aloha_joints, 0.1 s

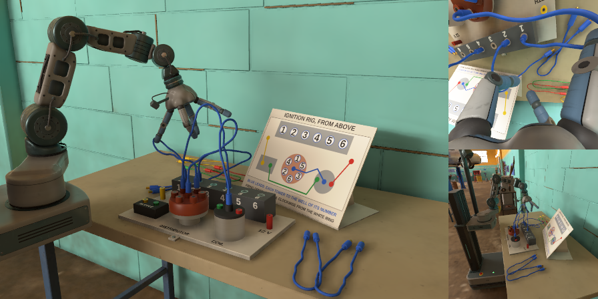R joints -52 68 13 99 19 49 -70, 565 -71 204, 21 -28 -94, 80 60 -1, 25, tips 0 -22 158, 128 0 134, 0 22 157, -124 0 138. Torso joints 577. Base. Camera -398 -1075 529, 71 65 -27, 67 -74 -2
[-0.909, 1.193, 0.233, 1.730, 0.335, 0.860, -1.224, 0.16, 0.000, -0.022, 0.158, 0.128, 0.000, 0.134, 0.000, 0.022, 0.157, -0.124, 0.000, 0.138, 0.577, 0.000, 0.000, 0.000]

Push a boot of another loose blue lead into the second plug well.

[-0.913, 1.198, 0.217, 1.736, 0.341, 0.860, -1.231, 0.16, 0.000, -0.022, 0.158, 0.128, 0.000, 0.133, 0.000, 0.022, 0.157, -0.124, 0.000, 0.138, 0.577, 0.000, 0.000, 0.000]
